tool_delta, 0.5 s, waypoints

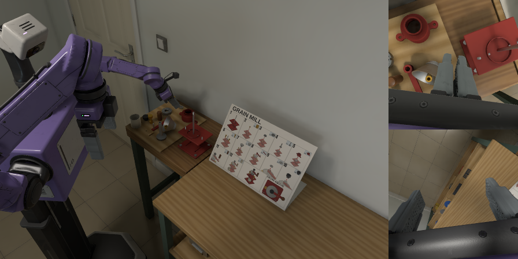R -217 484 525, 0 100 0, 7 0 100, 94. L -93 883 1203, 48 87 14, 27 1 -96, 9. Base. Camera 1085, 0 66 75, 100 1 0

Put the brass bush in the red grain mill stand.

R499501500 L495497502500500500518 B500500500
